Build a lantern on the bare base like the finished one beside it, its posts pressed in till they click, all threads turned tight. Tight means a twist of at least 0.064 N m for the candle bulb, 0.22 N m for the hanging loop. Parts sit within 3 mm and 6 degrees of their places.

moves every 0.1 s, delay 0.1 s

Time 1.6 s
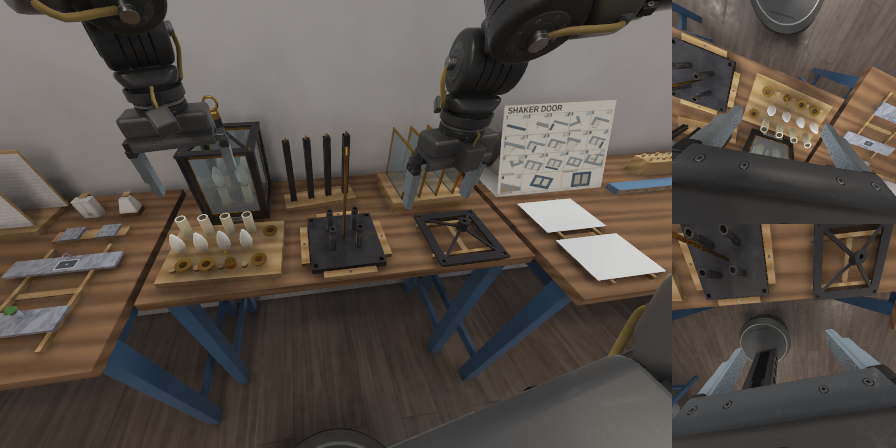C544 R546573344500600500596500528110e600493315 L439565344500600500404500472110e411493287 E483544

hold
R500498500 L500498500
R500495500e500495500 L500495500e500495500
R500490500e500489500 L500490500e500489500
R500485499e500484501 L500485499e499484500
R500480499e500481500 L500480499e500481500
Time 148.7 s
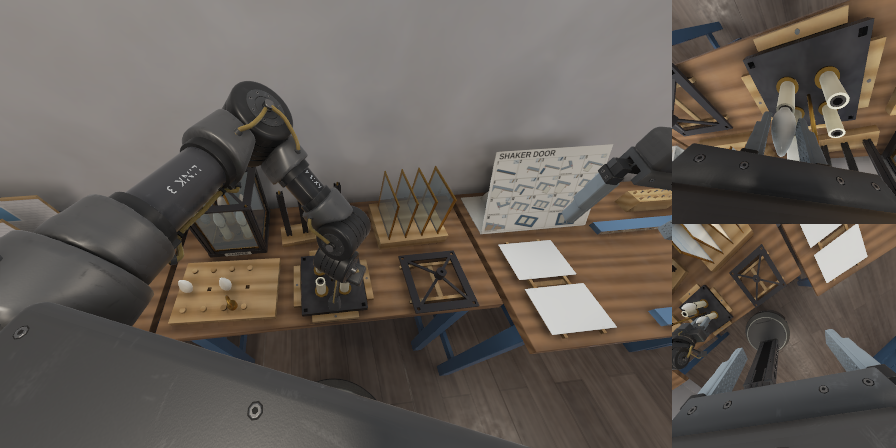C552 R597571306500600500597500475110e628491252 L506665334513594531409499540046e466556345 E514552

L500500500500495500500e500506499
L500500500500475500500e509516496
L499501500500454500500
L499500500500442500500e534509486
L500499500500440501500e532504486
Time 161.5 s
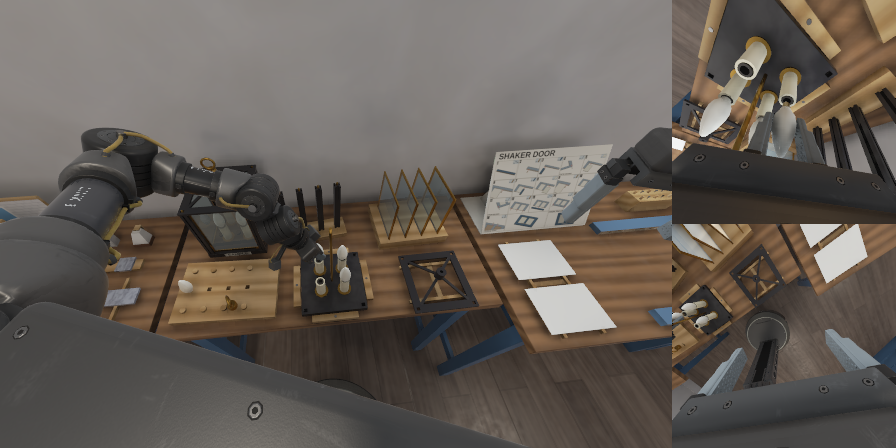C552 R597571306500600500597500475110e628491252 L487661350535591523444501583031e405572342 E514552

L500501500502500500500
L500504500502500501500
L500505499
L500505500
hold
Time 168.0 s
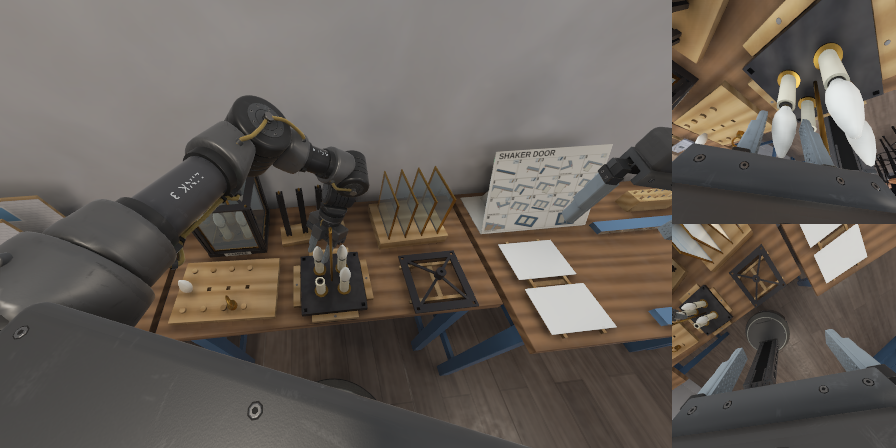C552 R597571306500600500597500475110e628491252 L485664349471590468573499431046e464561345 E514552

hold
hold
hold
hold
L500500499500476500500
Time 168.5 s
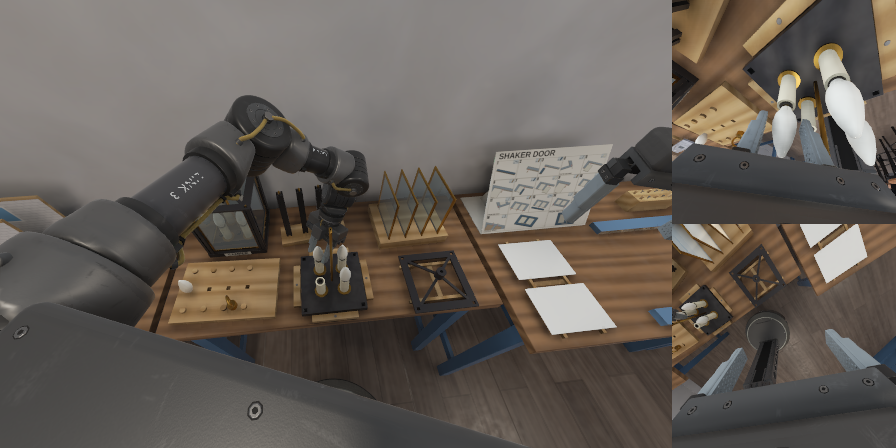C552 R597571306500600500597500475110e628491252 L485664349471590468573499432046e464561345 E514552

L501500499500452500500
L500500499500440500500
L500500499500440500500
L500500500500440499500
L502500500500440499500
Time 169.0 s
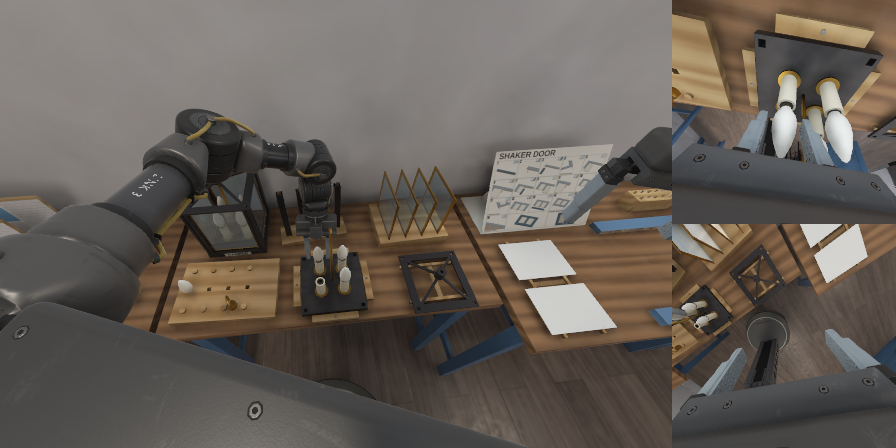C552 R597571306500600500597500475110e629491252 L486664348510590459597499522046e434570348 E514552

L502500500500439500500e428521485
L503500501500439500500
L502500501500439500500
L501500501500439500500
L501499502500440499500
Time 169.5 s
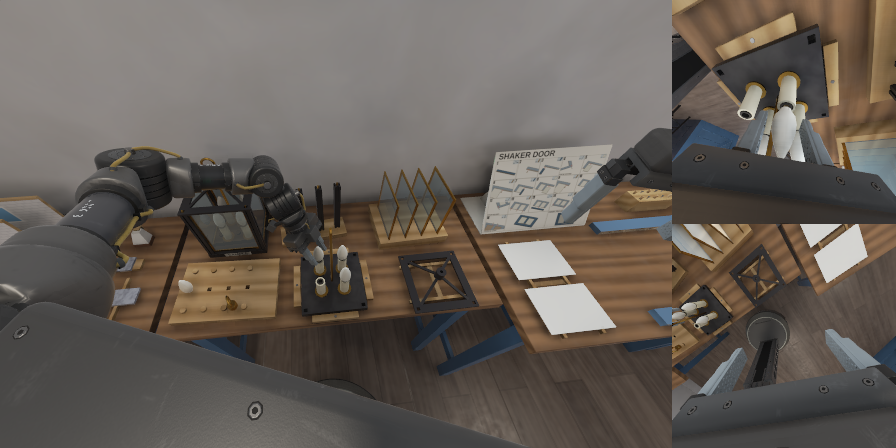C552 R597571306500600500597500475110e629491252 L487664349541591491524499597046e403582338 E514552

L501500502500442499500e484515487
L500500501500453499500
L501500501500466499481
L501500501500482500500
L500500501500494500500
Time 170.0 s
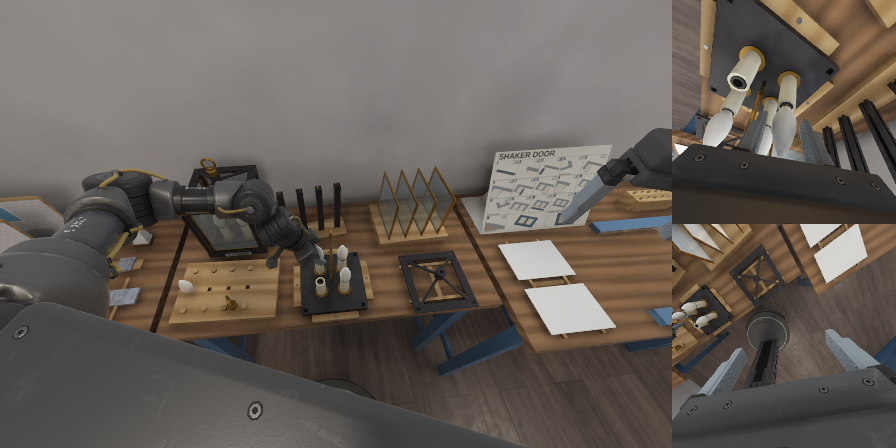C552 R597571306500600500597500475110e628491252 L487664350538590521453499588040e399588335 E514552

hold
hold
hold
L499501499500504501495
L499501498500524501500
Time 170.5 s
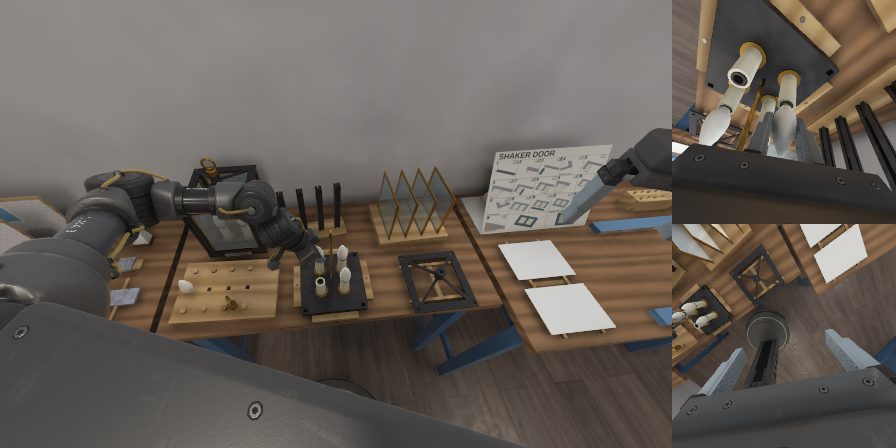C552 R597571306500600500597500475110e628491252 L487664350538590521454499589031e399588335 E514552

L499501498499546501500
L499501497500559500500e509484511
L499501497500561500500
L498501498501561501500
L498501498501561501500e549476523
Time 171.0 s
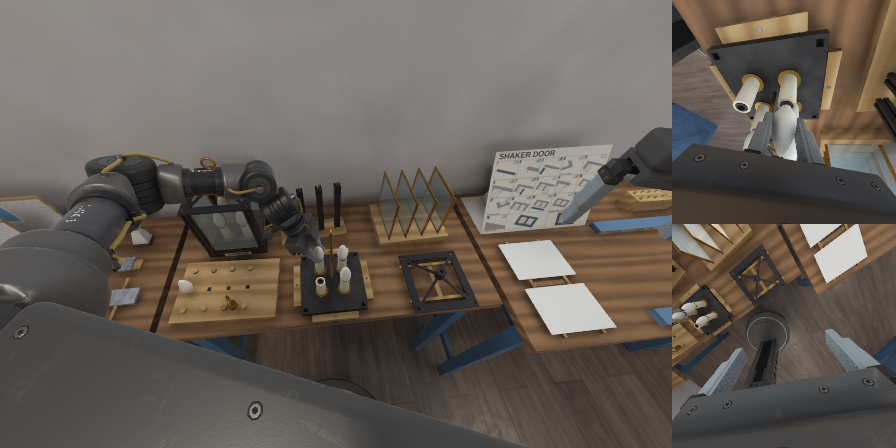C552 R597571306500600500597500475110e628491252 L487664349538590480547500588031e407580341 E514552

L497501499501560500500
L497501499501560500500
L497501500501560500500
L497501500501561500500
L497501501501560500500
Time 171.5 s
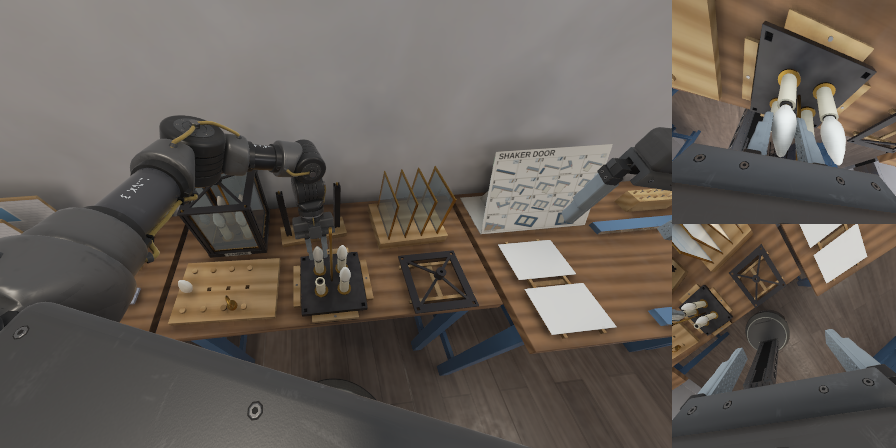C552 R597571306500600500597500475110e628491252 L486664348500590456600499499031e442568348 E514552

L498501502501558499500
L498501502501548499500e546484493
L499501502501534499515
L499501502500518499500
hold
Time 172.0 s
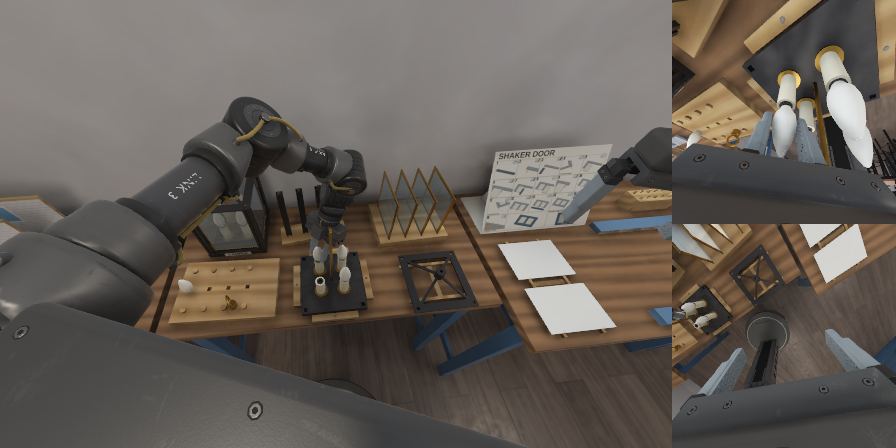C552 R597571306500600500597500475110e628491252 L485664349471590468573499432046e464562346 E514552

L500500501500501500500
L500500499500496500500
L501500498501476500500
L501500498501454500500
L501500499500442500500
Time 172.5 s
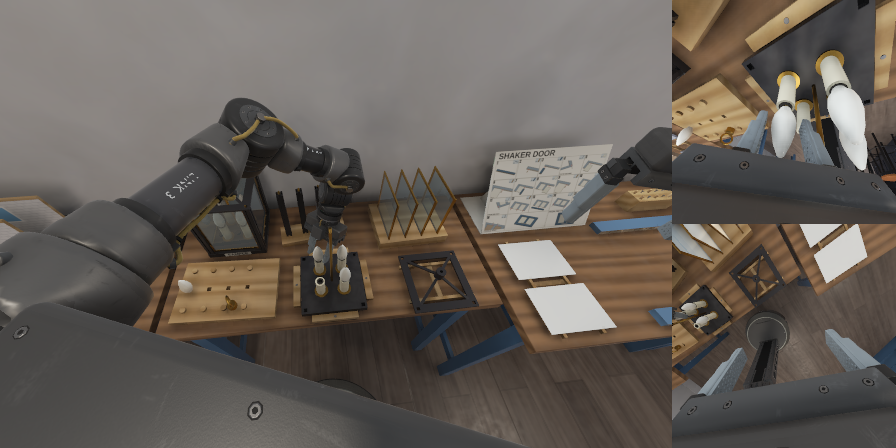C552 R597571306500600500597500475110e628491252 L485664349483591462591500459046e455564348 E514552

L500500500499439499500
L500501500500439499500
L501500500500440499500
L503499500500440500500e429522485
L503499501500440500500
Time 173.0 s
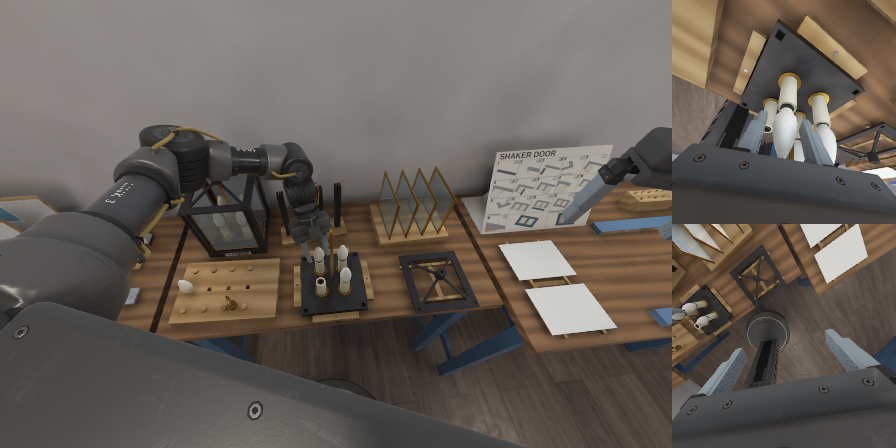C552 R597571306500600500597500475110e629491252 L486664348523591464585499553046e426573347 E514552

L503500501500440500500
L501500501500439499500e455520477
L501500502500439499500
L500500502500442499500
L500500501500452499500
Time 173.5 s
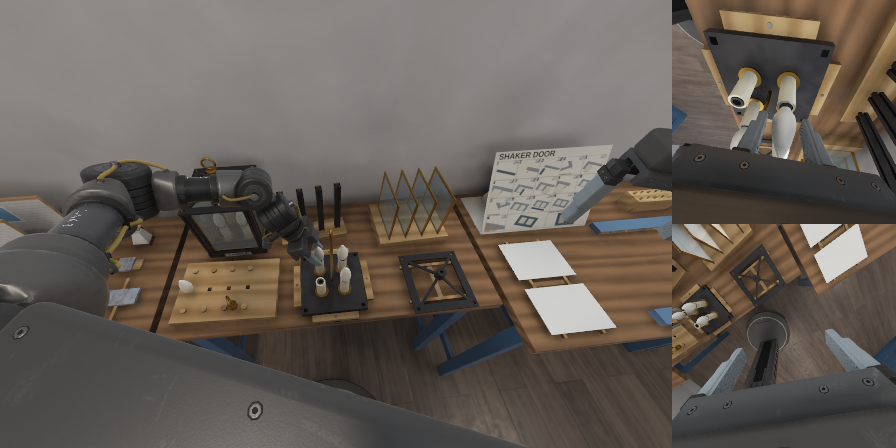C552 R597571306500600500597500475110e629491252 L487665350542591508483499598046e399586335 E514552

L501499501500465500481
L501500501500481500500
hold
hold
hold
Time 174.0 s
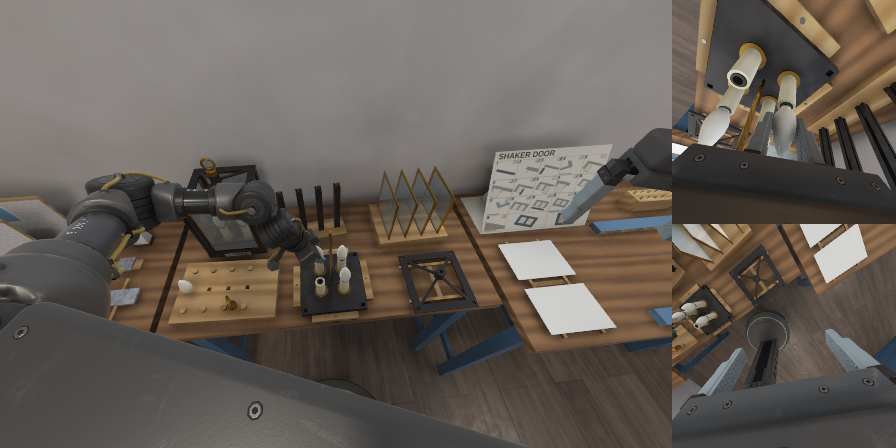C552 R597571306500600500597500475110e628491252 L487664350537590521452499588031e399589334 E514552

L500500500500500500500
L500500500500500500495
hold
hold
L500500499500524500500e495491502
L500501498500548501500
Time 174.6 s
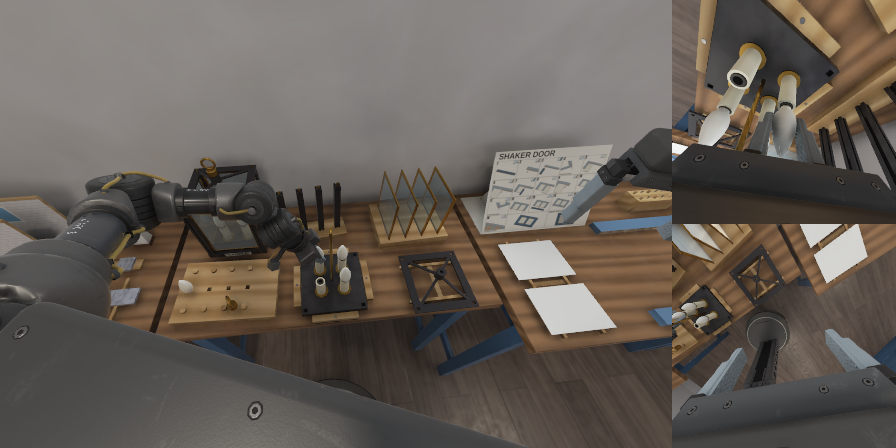C552 R597571306500600500597500475110e628491252 L487664350539590517463499593031e399588335 E514552

L500501497500560500500
L499501498500561501500
L499501498500560501500e538479522
L498501498501559500500
L498501498501559500500
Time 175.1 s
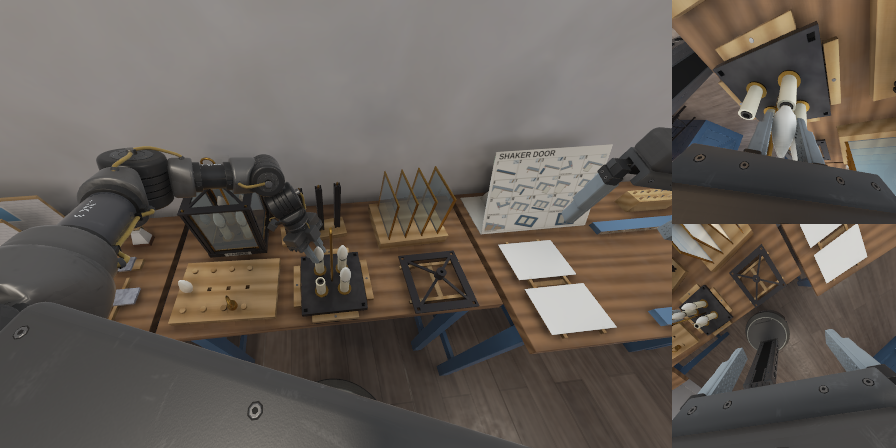C552 R597571306500600500597500475110e628491252 L487664349533590472565499576031e412578343 E514552

L497501499501560500500
L497501499501561500500e575475513
L497501500501561500500
L497501501501561500500
L498500501501558499500
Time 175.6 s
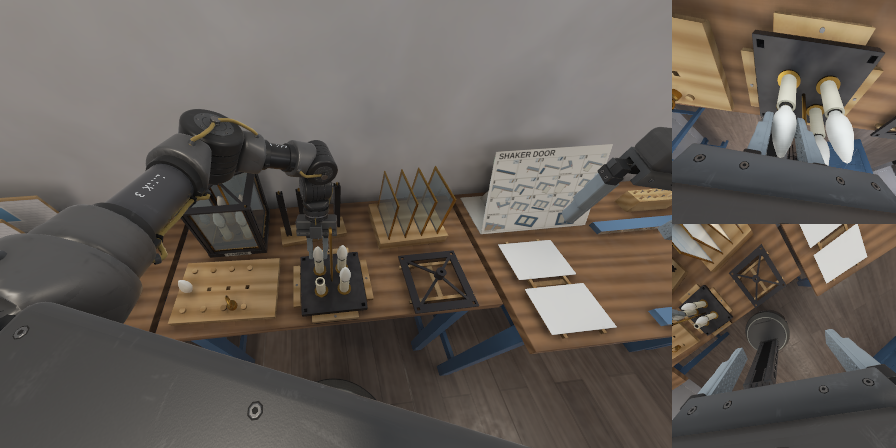C552 R597571306500600500597500475110e628491252 L485664348491590457597499477031e450566348 E514552

L498500502501547499500
L499500502501534499515
L499500502500518499500
hold
hold
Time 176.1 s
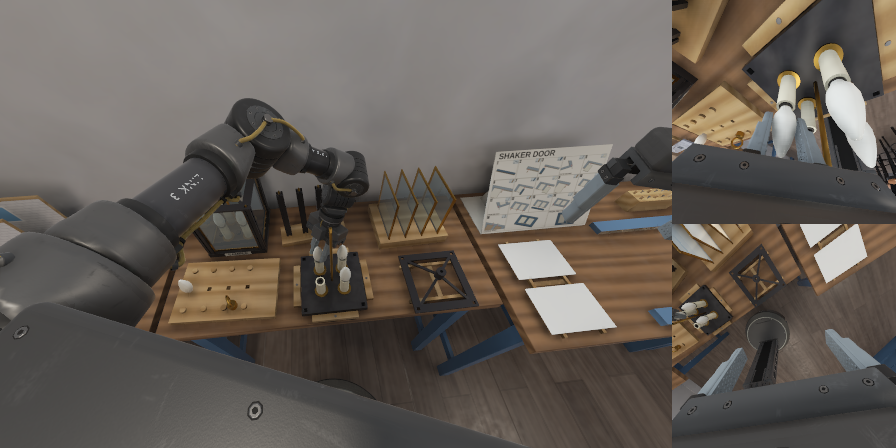C552 R597571306500600500597500475110e628491252 L485664349471590468573499431039e464563346 E514552

L500500499500500500500
hold
L501500499500496500500
L501500499500475500500
L501501499500454500500
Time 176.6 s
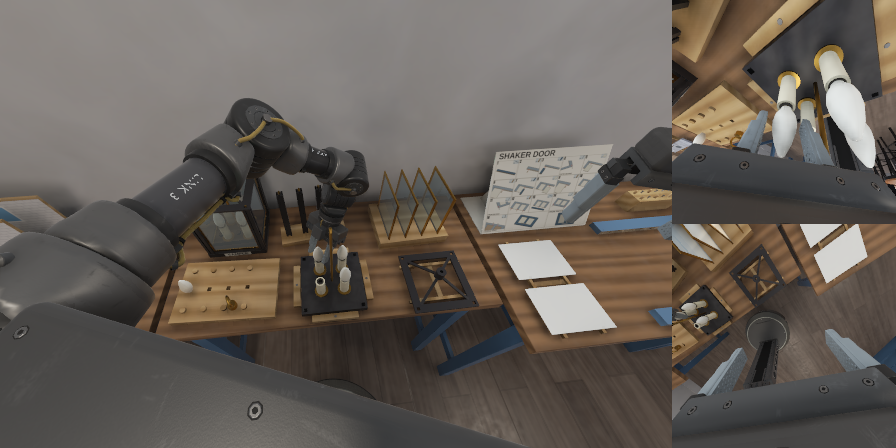C552 R597571306500600500597500475110e628491252 L485664349476590465581499442046e461564346 E514552

L500501499500442499500
L500501500500439499500
L500500500500440500500
L501499500500440500500e425520491
L503499500500440500500
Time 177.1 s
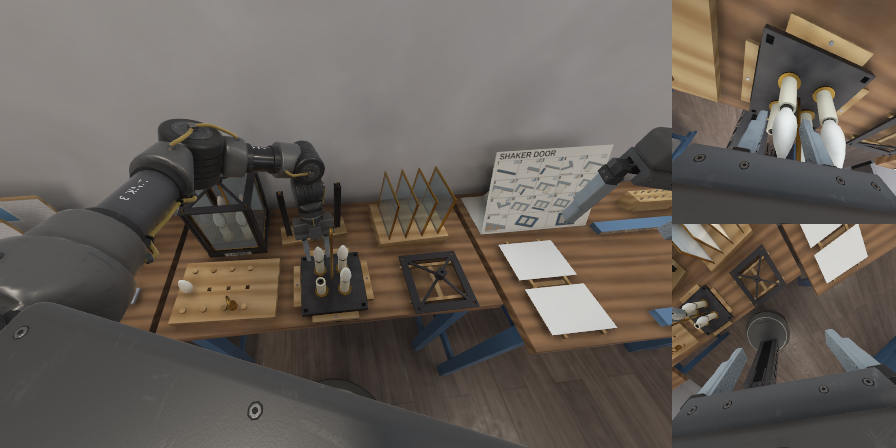C552 R597571306500600500597500475110e629491252 L486665348519591462590499543046e426573347 E514552

L503499500500440500500
L502500501500439499500e444522477
L501500502500439499500
L501500502500440499500
L501500501500441500500
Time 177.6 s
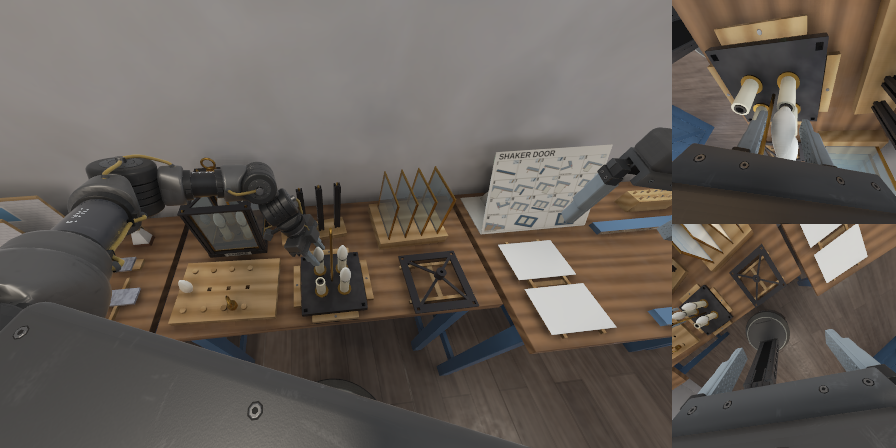C552 R597571306500600500597500475110e629491252 L487665349542591495513499599046e403583338 E514552

L501500501500441500500e500515494
L500500501500443500500
L500500502500453499500
L500500502500465499481
L499500502500480500500
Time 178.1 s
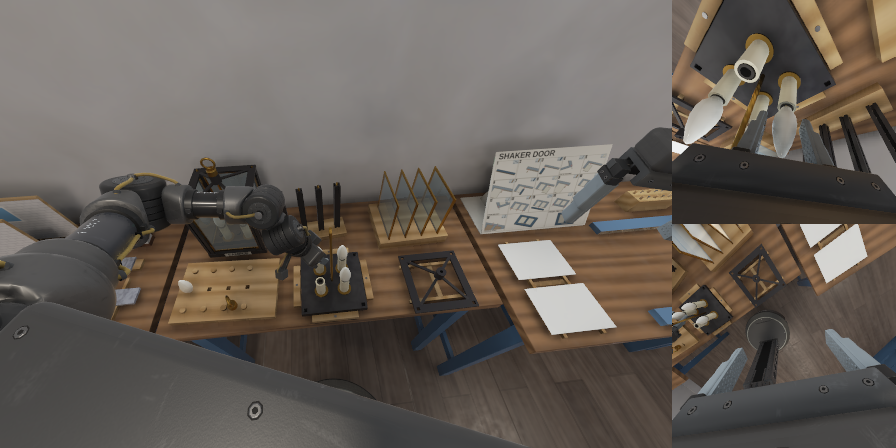C552 R597571306500600500597500475110e628491252 L486664350529590532427500568046e403590335 E514552

hold
hold
hold
hold
L500500499500502500495
L500500499500517501500
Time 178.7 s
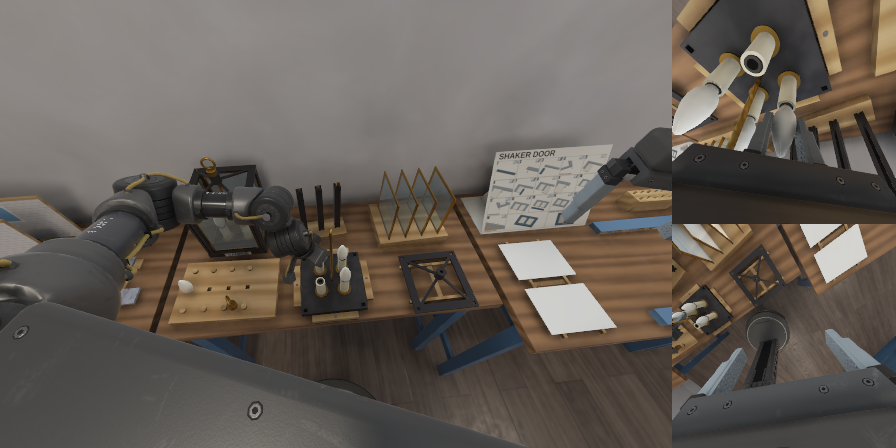C552 R597571306500600500597500475110e628491252 L486664350525590535420500560031e408591337 E514552

L500501498500536501500e474491494
L500501498500548500500
L500501498500555500500
L499501497500559501500
L499501497501561501500e514481514
